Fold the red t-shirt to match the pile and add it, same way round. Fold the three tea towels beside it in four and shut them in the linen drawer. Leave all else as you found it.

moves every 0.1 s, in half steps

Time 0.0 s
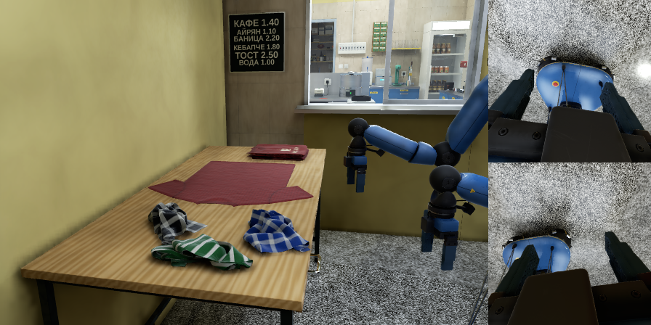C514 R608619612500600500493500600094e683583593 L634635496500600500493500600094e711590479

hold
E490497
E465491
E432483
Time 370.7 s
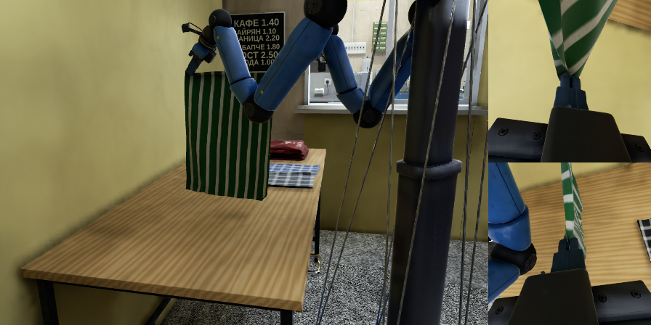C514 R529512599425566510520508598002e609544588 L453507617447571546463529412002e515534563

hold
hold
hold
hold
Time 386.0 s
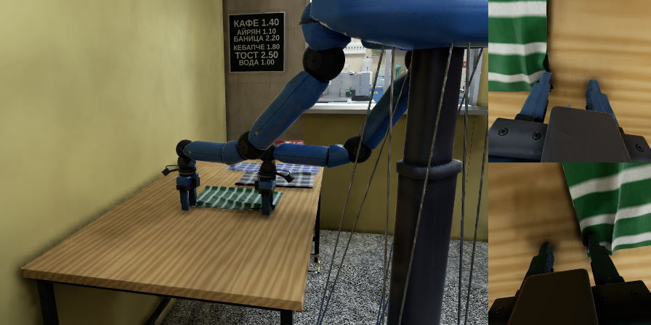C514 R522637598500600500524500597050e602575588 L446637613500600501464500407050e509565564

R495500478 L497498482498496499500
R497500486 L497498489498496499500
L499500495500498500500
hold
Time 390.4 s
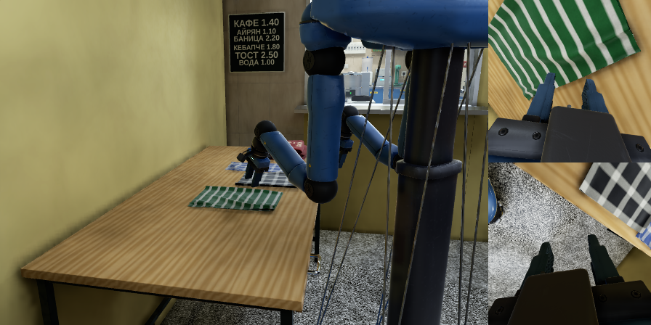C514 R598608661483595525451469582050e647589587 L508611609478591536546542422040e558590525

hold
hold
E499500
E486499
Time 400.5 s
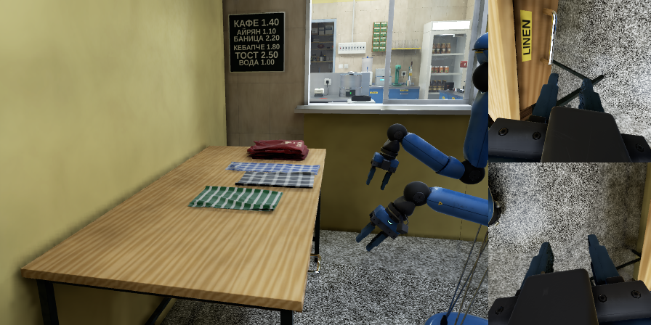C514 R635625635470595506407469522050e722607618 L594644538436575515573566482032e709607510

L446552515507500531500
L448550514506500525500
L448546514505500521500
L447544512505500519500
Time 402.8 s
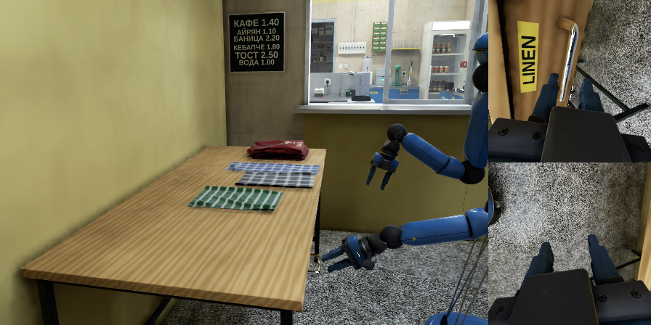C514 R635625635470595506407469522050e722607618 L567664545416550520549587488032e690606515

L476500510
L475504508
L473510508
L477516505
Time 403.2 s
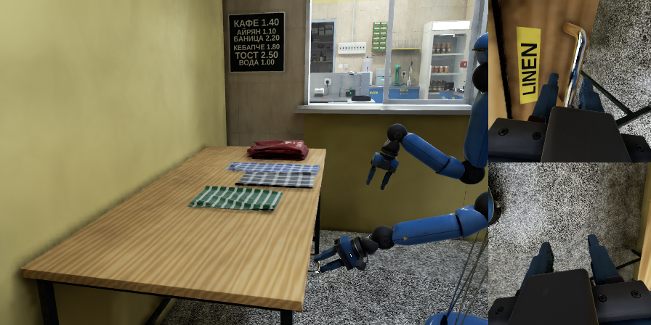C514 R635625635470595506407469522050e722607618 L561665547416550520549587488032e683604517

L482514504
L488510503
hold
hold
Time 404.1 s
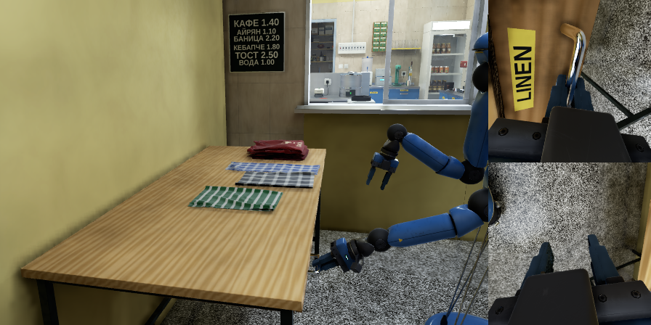C514 R635625635470595506407469522050e722607618 L559667548416550520549587489012e679603518

hold
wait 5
L502498500
L506498499
L514498497
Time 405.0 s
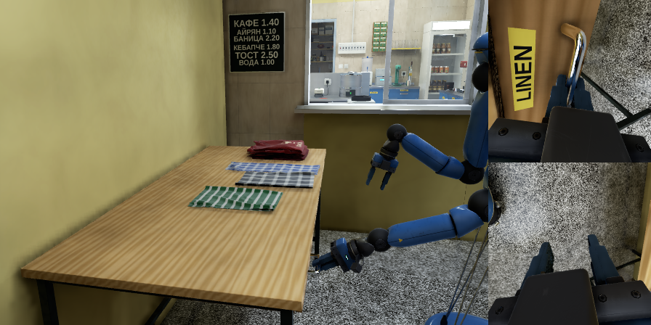C514 R635626635470595506407470522050e722607618 L559667548416550520549587489012e679603518

L523498495
L533498492
L537498491
L539498491
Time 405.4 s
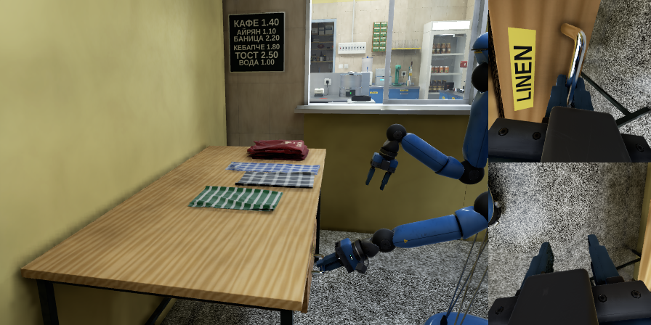C514 R635626635470595506407470522050e722607618 L563667547416550520549587489012e683605517

L541498490
L543498490
L545498490
L547498489
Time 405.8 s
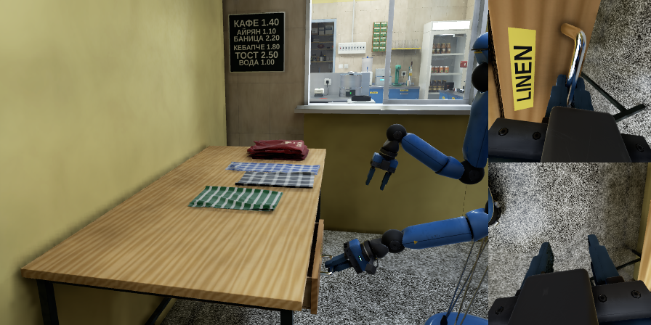C514 R635626635470595506407470522050e722607618 L570667545416550520549587489012e690606515

L549500489
L551500488
L552500486
L554500485
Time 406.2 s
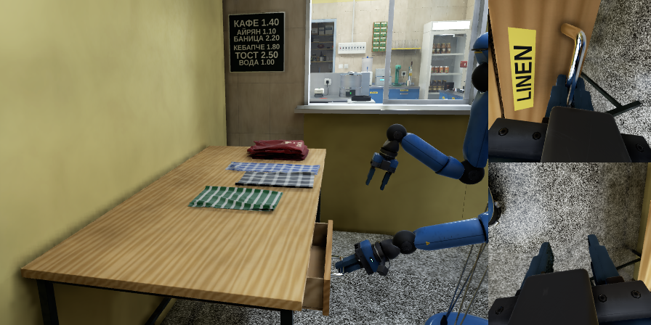C514 R635626635470595506407470522050e722607618 L579667543416550520549587489012e699607513

L556500485
L558500484
L558500484
L560500484
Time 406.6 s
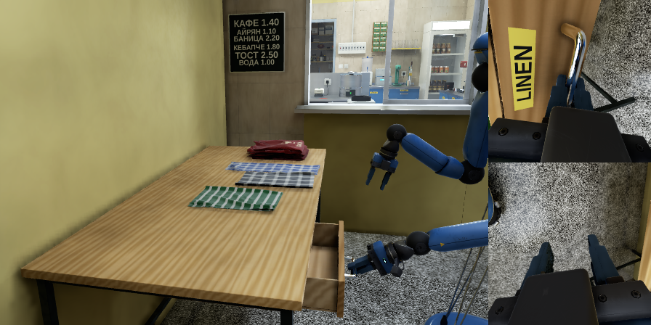C514 R635626635470595506407470522050e722607618 L589667541416550520548587489012e708607510

L562500483
L564500483
L562500483
L550500486
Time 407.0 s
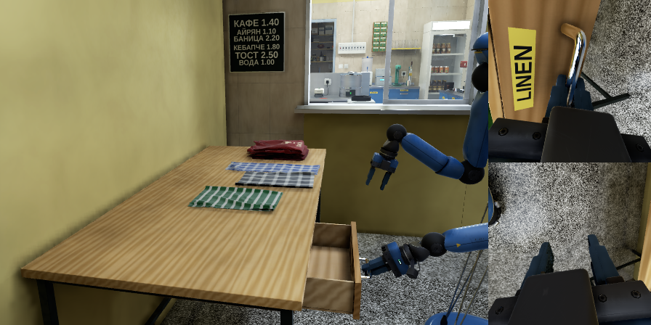C514 R635626635470595506407470522050e722607618 L599667538416550520549587489012e719606508

L537500489
hold
hold
L513500493
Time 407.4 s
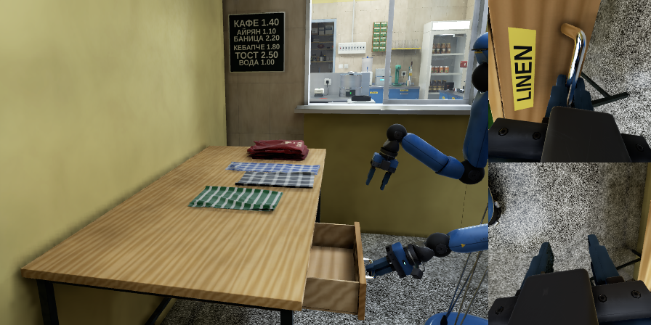C514 R635626635470595506407470522050e722607618 L601667538416550520548587489012e721605507

hold
hold
L517500494
L523500493
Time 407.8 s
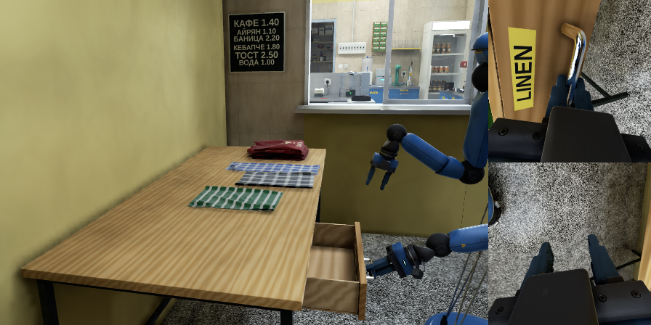C514 R635626635470595506407470522050e722607618 L602667538416550520548587489012e722605507

L532500488497502497500
L540500487
L544500486497500495500
L546500485497500495500
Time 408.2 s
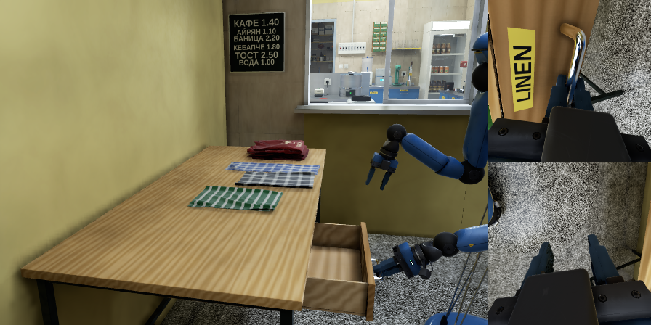C514 R635626635470595506407470522050e722607618 L608667536417552521551585488012e726604506

L544500486497500495500
L546500485497500495500
L546500485497500495500
L546500485497500495500
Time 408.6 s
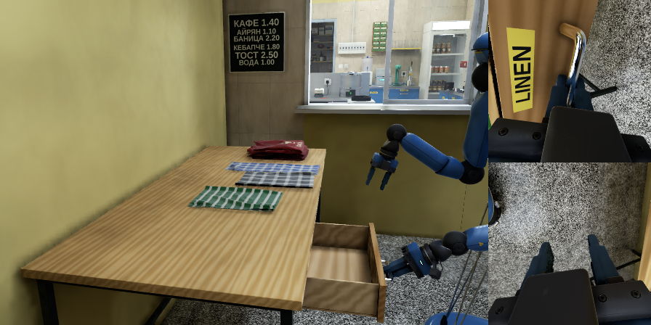C514 R635626635470595506407470522050e722607618 L615667535419555520553584488012e732602504

L544500486
L542500486497500495500
L534500488
L526500490
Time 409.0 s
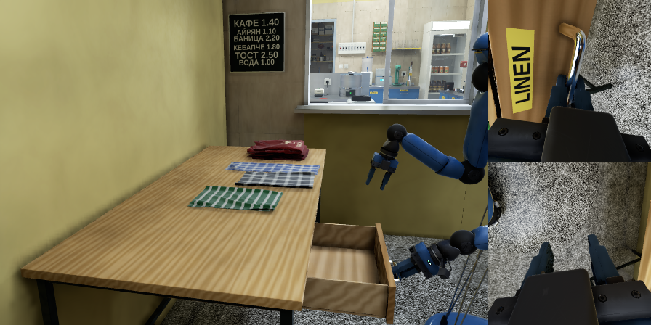C514 R635626635470595506407469522050e722607618 L620668533420556520555583488012e737600502

hold
hold
hold
L521500491497500497500
L528500489
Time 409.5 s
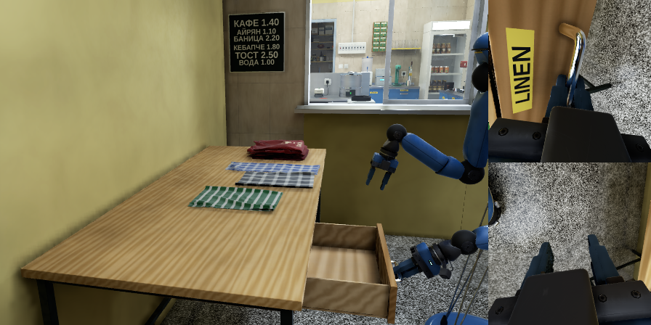C514 R635626635470595506407470522050e722607618 L621668533420557520556582487012e738600502

L532500488497500497500
L532500488497500495500
L532500486
L530500487497500497500
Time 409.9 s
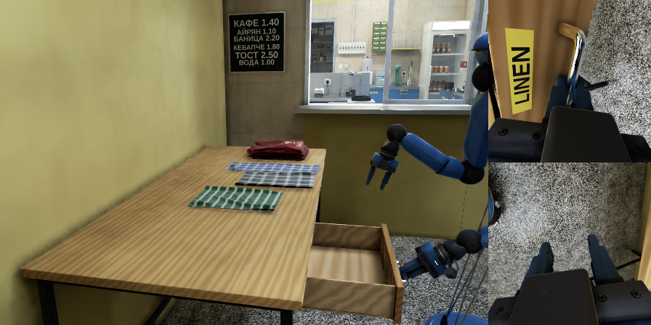C514 R635626635470595506407470522050e722607618 L626668532421559520557581487012e741598501

L524500490
hold
hold
hold
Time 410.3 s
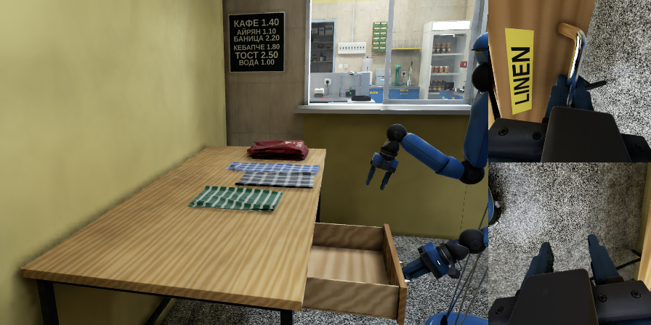C514 R635626635470595506407469522050e722607618 L627668532422559520558581487012e742597501

L518500490
L524500488
L528500487
L528500487
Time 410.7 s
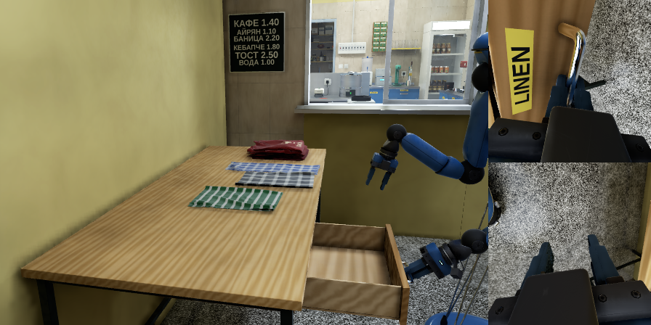C514 R635626635470595506407470522050e722607618 L629668531422559520558581487012e744597500

L528500487
L526500490
L522500491
hold
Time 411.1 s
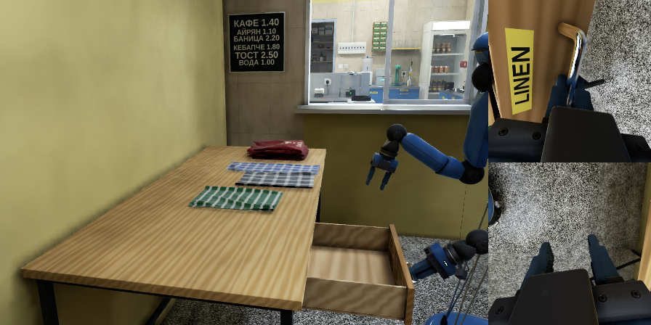C514 R635626635470595506407470522050e722607618 L632668531422559520558581487012e746595499

L512500491
hold
hold
L518500490
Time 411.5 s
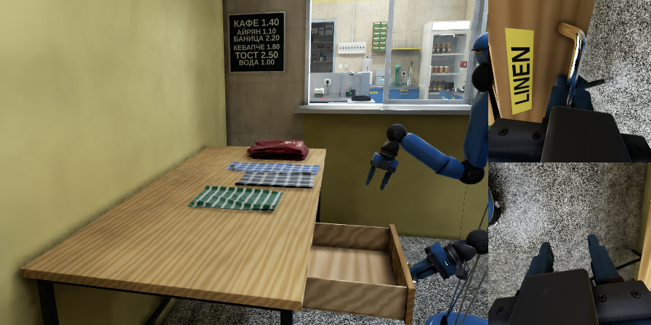C514 R635626635470595506407469522050e722607618 L632668531422559520558581487012e746595499

L524500488
L528500487
L528500487
L528500487
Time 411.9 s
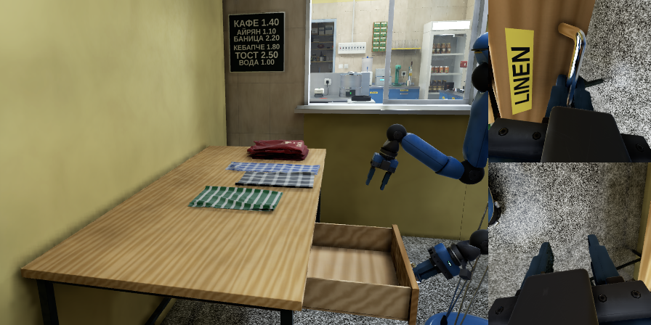C514 R635626635470595506407470522050e722607618 L635668530422559520558581487012e748594499

L526500488
L522500489
hold
hold
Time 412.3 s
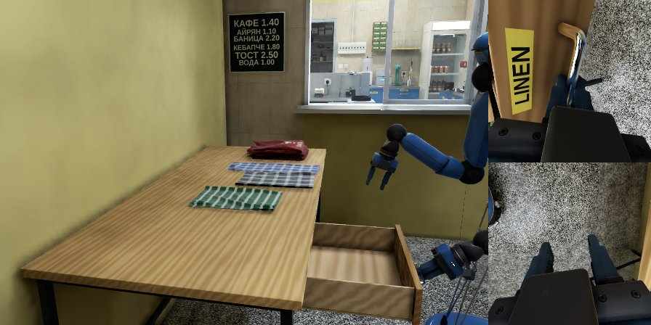C514 R635626635470595506407470522050e722607618 L637668530422559520558581487012e750593498

hold
L518500490497500497500
L526500488497500495500
L528500487
L528500487497500497500
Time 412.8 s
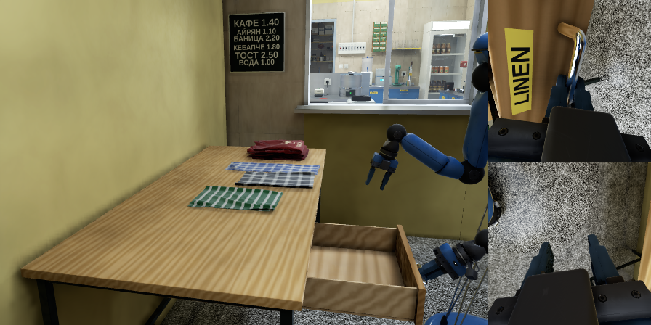C514 R635626635470595506407470522050e722607618 L639668529423561519559580487012e751592497

L528500487497500495500
L528500487
L522500489
hold
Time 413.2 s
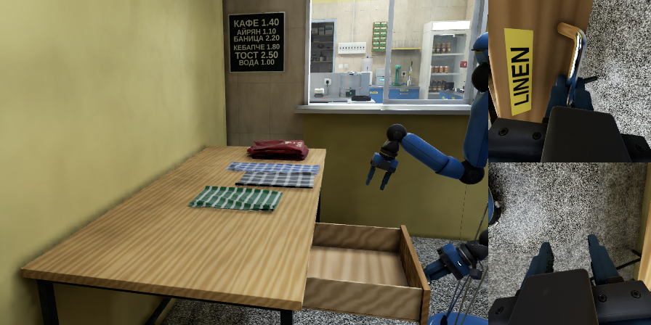C514 R635626635470595506407470522050e722607618 L642668528424562519560578486012e753591497

hold
L518500490495500497500
R501498498 L526502488
L528502487497500495500
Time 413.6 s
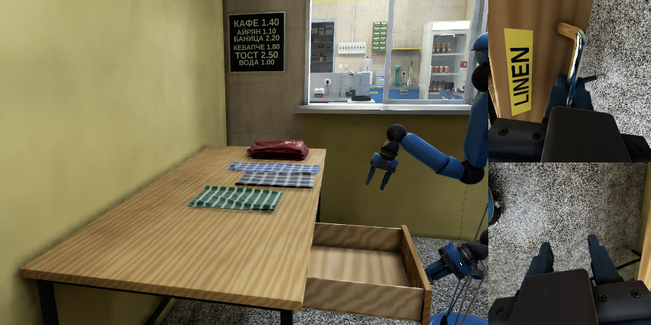C514 R635626635470595506407470522050e722607618 L643668528424562519561578486012e753591496

L532502486
L538502485495500495500
L541502484494500493500
L541504484
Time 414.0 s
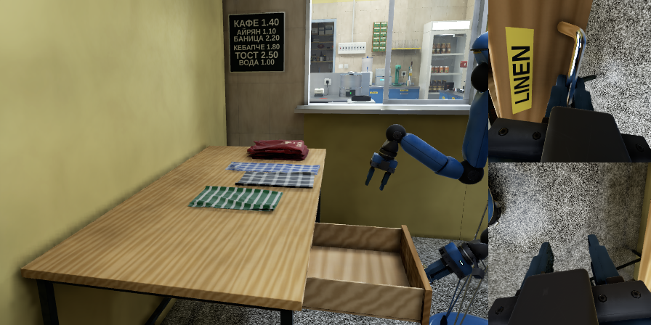C514 R634626635470595506407470522050e722607618 L643667528425563519562578486012e754590495

hold
hold
hold
L526510490
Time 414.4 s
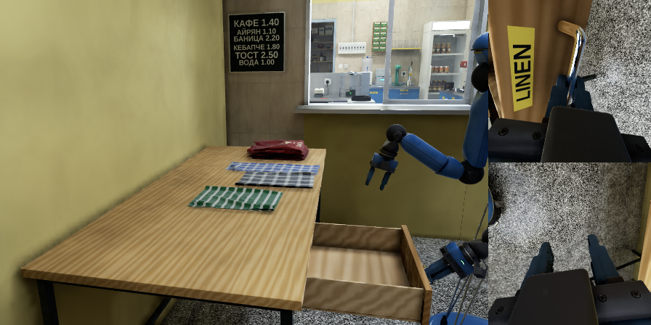C514 R634626635470595506407470522050e722607618 L644667528425563518561578486012e754589495

L517510492497502495500
L505510495
L497510497497500497500
L497510497
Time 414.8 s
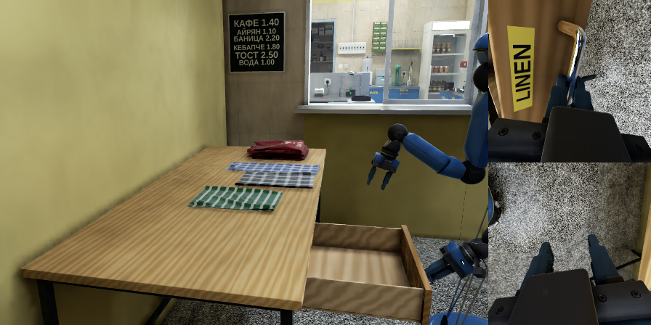C514 R635625635470595506407469522050e722607618 L644667528425563519562577486012e754590496

L497510497
hold
hold
L497510497498500499534
hold
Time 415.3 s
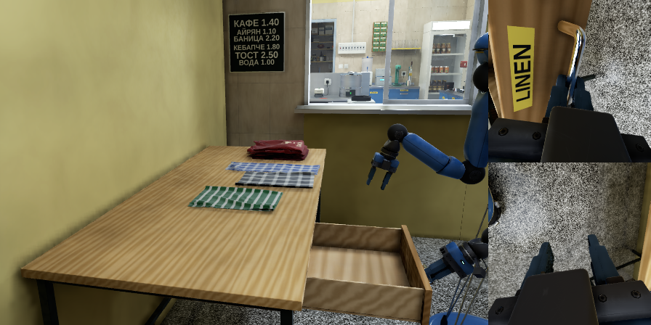C514 R635625635470595506407469522050e722607618 L644667528425563519562577486012e754590496

hold
hold
hold
hold
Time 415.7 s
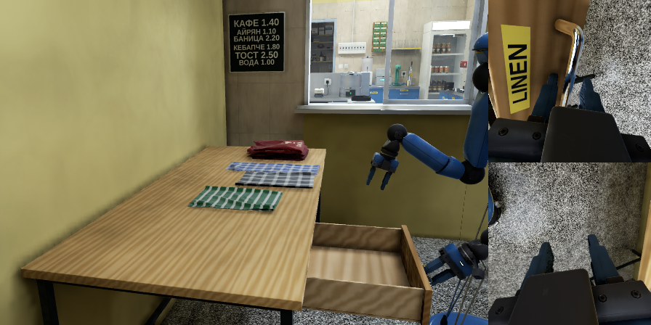C514 R635626635470595506407469522050e722607618 L643668527425564518562577485040e753591496

hold
hold
hold
L506498499
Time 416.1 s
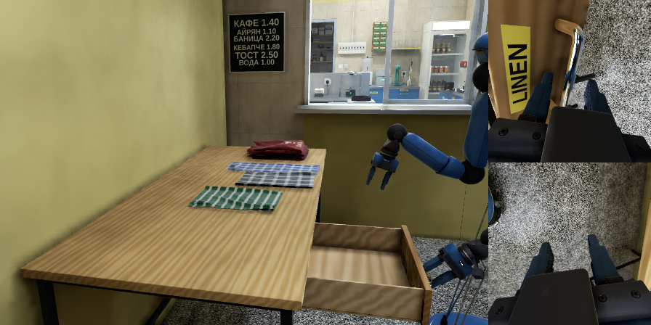C514 R635625635470595506407469522050e722607618 L643668527425564518562577485046e753591496

L512496497
L521490495
L527484494
L523476495
